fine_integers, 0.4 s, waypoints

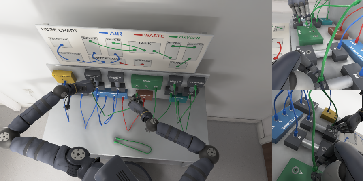R 536 158 332, 90 35 -28, -36 93 0, 0, tips 14 36 124, 16 58 125, 7 45 63, -10 43 56, -22 42 51. L 479 430 357, 70 24 -67, -33 94 -1, 1, tips 16 -35 124, 16 -57 125, 6 -45 62, -11 -43 56, -22 -42 51. Base. Camera 116 -62 1442, 37 20 -91, 46 -89 -1
53608,15841,33167,-3381,18275,2577,34,1350,3605,12391,1581,5810,12514,651,4468,6302,-1025,4293,5574,-2190,4157,5128,47853,43034,35689,-3964,22724,1620,116,1622,-3454,12398,1636,-5672,12509,649,-4468,6237,-1054,-4302,5553,-2228,-4243,5082,0,0,0

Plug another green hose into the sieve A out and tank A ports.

53599,15815,33184,-3390,18273,2581,0,1836,6414,11182,2177,2831,11014,647,4474,6300,-1058,4245,5599,-2123,4066,5208,48102,43041,35674,-3946,22726,1609,45,1965,-6319,11114,2188,-2734,10930,645,-4468,6227,-1075,-4328,5520,-2190,-4239,5083,3,1,2
